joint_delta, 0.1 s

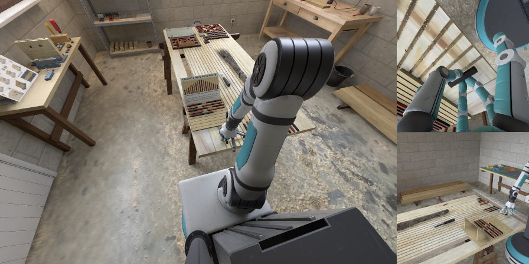R joints 20 16 140 -1 20 -102, 397 -123 798, 8 -3 -100, 13 99 -2, 11, tips 0 -14 146, 90 -29 145, 8 10 146, -8 11 145, -92 -30 144. Torso joints 604. Base. Head -15 56. Camera 10 168 1538, 54 -14 -83, -26 -97 0

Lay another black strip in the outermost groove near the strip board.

R501499527497474447489t500509495i500500500m500492497r500493497l500500500 B500500500 E501500
